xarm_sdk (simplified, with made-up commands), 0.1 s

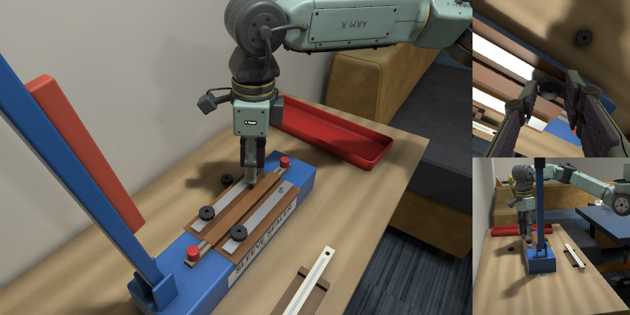R 694 118 94, 0 0 -100, 66 -75 0, 33. Base. Camera 394 417 461, 58 -51 -63, -67 -74 -2
arm.set_servo_cartesian([694.3, 118.3, 94.2, -179.9, 0.0, 41.7])
arm.set_gripper_position(233)
base.move(0.0, 0.0, 0.0)

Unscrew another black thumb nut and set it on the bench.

arm.set_servo_cartesian([694.2, 118.6, 93.9, -179.9, -0.1, 13.3])
